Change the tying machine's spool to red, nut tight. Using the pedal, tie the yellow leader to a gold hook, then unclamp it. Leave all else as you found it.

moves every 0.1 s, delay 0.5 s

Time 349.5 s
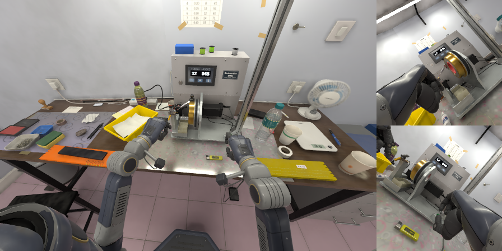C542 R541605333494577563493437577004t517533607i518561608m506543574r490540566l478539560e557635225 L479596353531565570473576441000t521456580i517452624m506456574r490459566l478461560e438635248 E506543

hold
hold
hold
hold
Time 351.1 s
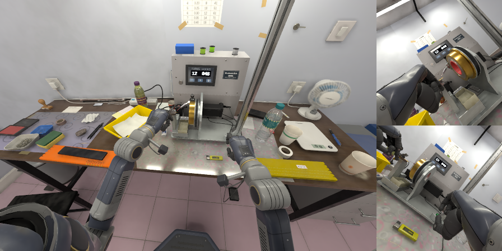C542 R542605333494577564493436577004t517533607i518561608m506543574r490540566l478539560e557635224 L480595363532564570473576441000t521456580i517452624m506456574r490459566l478461560e427631260 E506543

L489497501
L489495500
L490494500
Li500498501
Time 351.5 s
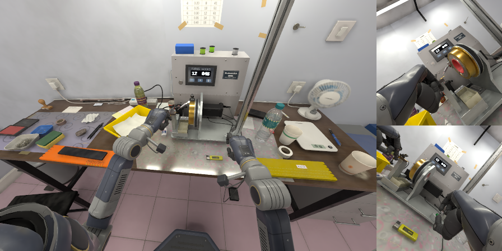C542 R542605333494577564493436577004t517533607i518561608m506543574r490540566l478539560e557635224 L477596365532564570473577442000t521456580i517453624m506456574r490459566l478461560e426631260 E506543

hold
L498498499i499495502
hold
L498498498i499494502
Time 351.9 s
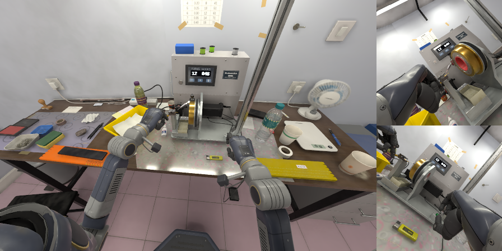C542 R542605333494577564493436577004t517533607i518561608m506543574r490540566l478539560e557635224 L473595365532565569473576441000t521456580i518454624m506456574r490459566l478461560e424630259 E506543

L499503491
L500507482i499494502
L501509474
L500509472i500502500
L499506477i500503499
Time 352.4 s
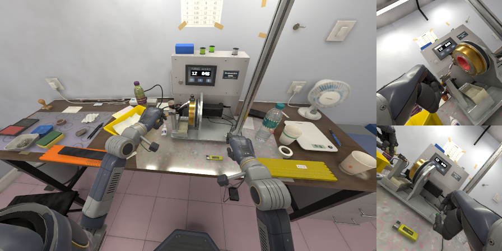C542 R542605333494577564493436577004t517533607i518561608m506543574r490540566l478539560e557635224 L472595365532565569473576441000t521456580i518455623m506456574r490459566l478461560e423630259 E506543

L500504483
L500502491
hold
hold
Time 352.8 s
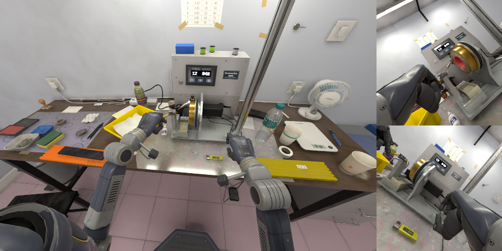C542 R542605333494577564493436577004t517533607i518561608m506543574r490540566l478539560e557635224 L472597358532564570473577442000t521456580i517449626m506456574r490459566l478461560e431633250 E506543

L500500499
hold
Rt512506502i500506503m500500506r500500502
Rt534521499i497535511m498511531r499500517l500499506
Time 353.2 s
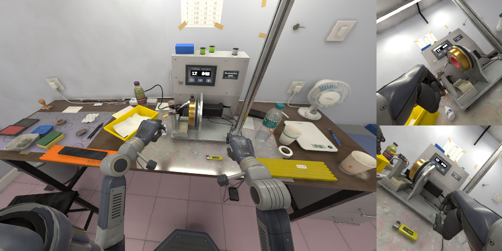C542 R542605333494577564493436577004t517533607i518561608m506543574r490540566l478539560e557635224 L472599351532564570473577442000t521456580i517452625m506456574r490459566l478461560e447636242 E506543

Rt544537489i501564502m497553551r496526548l497506527
Rt534549475i505566488m498597528r493578546l487541543
Rt508550468i509541483m500596493r493597514l479576522
Rt492536474i508515490r496575483l485574496
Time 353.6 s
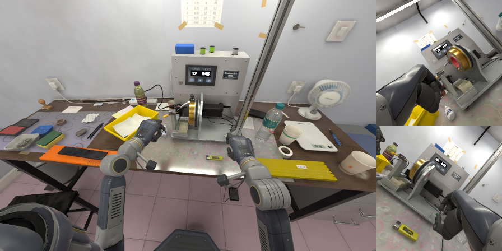C542 R542605333494577564493436577004t518533607i518561608m506543574r490540566l478539560e557635224 L472599351532564570473577442000t521456580i517452625m506456574r490459566l478461560e446636242 E506543

Rt493517487i505507493m501512491r500523488l497541483
Rt497502499i499494506m500493506r501503497l501509493
Rt499485510i492464523m499453521r501479512l501495504
Rt489471514i491429527m500411501r504431509l506460515
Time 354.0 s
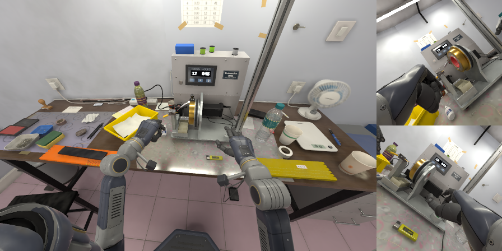C542 R542605333494577564493436577033t568577592i520631608m503618625r485591622l467560601e557635224 L472599351532564570473576442000t521456580i517452625m506456574r490459566l478461560e446636242 E506543

Rt477460509i495422514m502412467r506409475l515427495
Rt468458497i499449501m503447452r506432450l516432467
Rt475472495i501479497r503474455l504463461
Rt485484494i500495499l505492476
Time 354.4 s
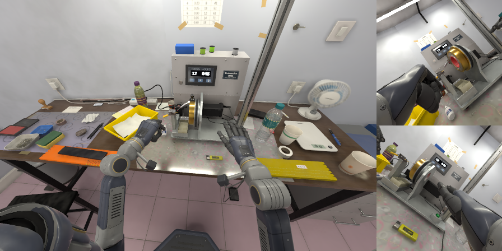C542 R542605333494577564493436577023t560601576i524635606m504643612r483635606l460618590e557635224 L472599351532564570473577442000t521456580i517452625m506456574r490459566l478461560e446636242 E506543

Rt494494497m500499494r500500494l503500493
Rt497497498l502500495 B499500500
Ri500495499 B492498500
B479494501
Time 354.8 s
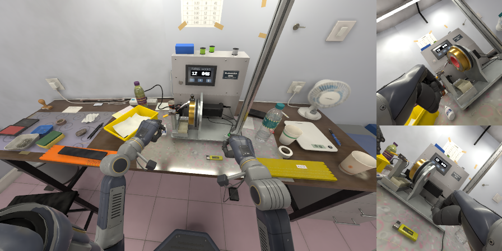C542 R542605333494577564493436577000t532555585i517554626m506545583r490541577l473540577e557635224 L472599351532564570473577442000t521456580i517452625m506456574r490459566l478461560e446636242 E506543

B465491502
B454488502
B447487502
B446487502
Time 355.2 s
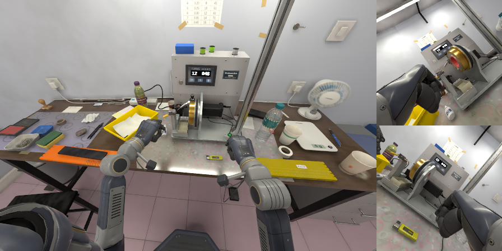C542 R542605333494577564493436577000t521545581i517552626m506544575r490540566l478538561e557635224 L472600351532564569473576441000t521456580i517452625m506456574r490459566l478461560e446636242 E506543

B451487502
B460489502
B471493501
B486497500
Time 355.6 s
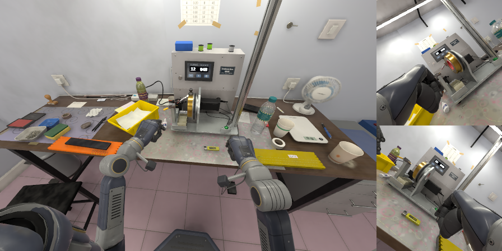C542 R542605333494577564493436577000t521545581i517548624m506543574r490540566l478538560e557635226 L472599351532564570473577442000t521456580i517452625m506456574r490459566l478461560e446636245 E506543

hold
hold
hold
hold
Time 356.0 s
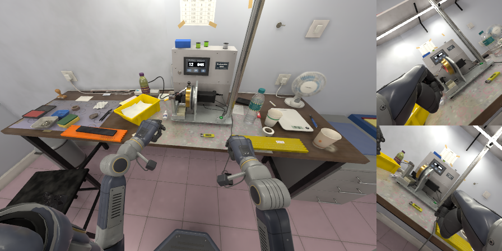C542 R542605334494577564493436576000t521545581i517548624m506543574r490540566l478538560e556635227 L471599352532564570473577442000t521456580i517452625m506456574r490459566l478461560e445636245 E506543

hold
L500499498
hold
hold
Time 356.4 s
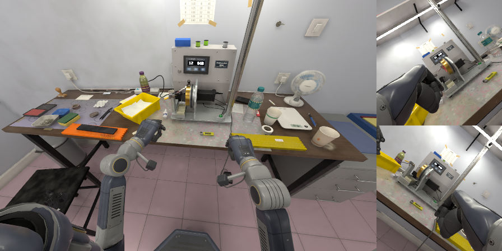C543 R542605333494577564493436577000t521545581i517548624m506543574r490540566l478538560e557635224 L472600351532565569473576441000t521456580i517452625m506456574r490459566l478461560e446636242 E506543

hold
R499505512
R499512526
R499517535
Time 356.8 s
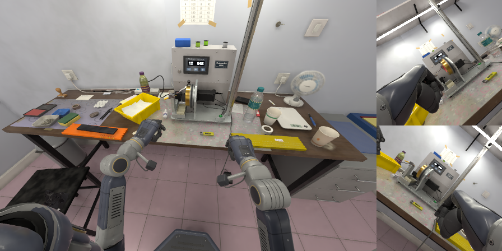C542 R542605333494577564493436577000t521545581i517548624m506543574r490540566l478538560e557635224 L472599351532564570473577442000t521456580i517452625m506456574r490459566l478461560e446636242 E506543

R499519539
R498519541
R498520539501501500500
R499524530
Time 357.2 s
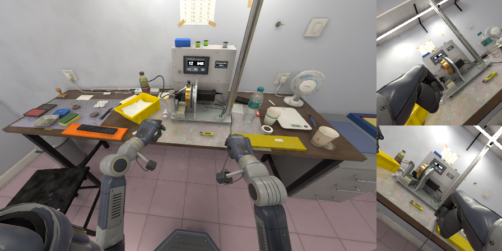C542 R542607338494577564493436577000t521545581i517548624m506543574r490540566l478538560e557635226 L472599351532564570473577442000t521456580i517452625m506456574r490459566l478461560e446636242 E506543

R500526520
R500522509
R500517501
R500513497
